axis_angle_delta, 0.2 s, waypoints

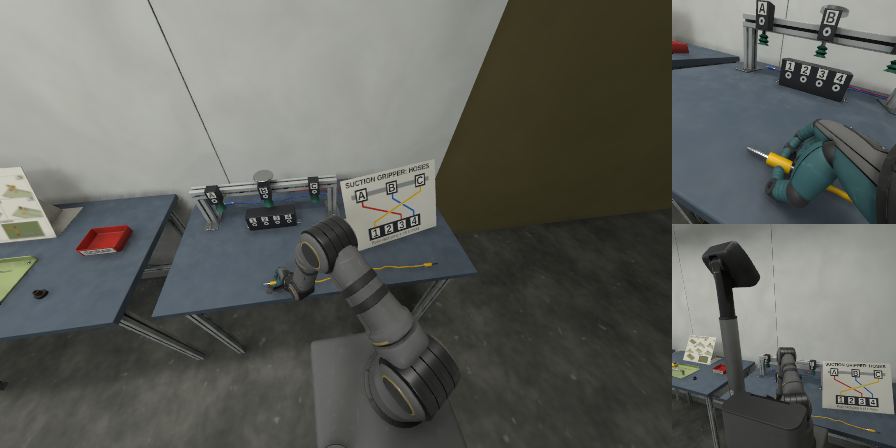R 439 318 -2, 0 56 -83, 100 -1 -1, 5, tips 15 24 90, 16 46 91, 6 37 54. Base. Head -9 49. Camera 17 148 783, 65 -10 -75, -15 -99 0

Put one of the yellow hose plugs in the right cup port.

position: 0.1 0.0 0.7; rotation: 0.99 -0.17 0.00 0.9; gripper: 0.0; thumb: -0.1 0.1 -0.1; index: 0.1 -0.5 -0.3; middle: 0.0 0.0 0.1
base: 0.0 0.0 0.0
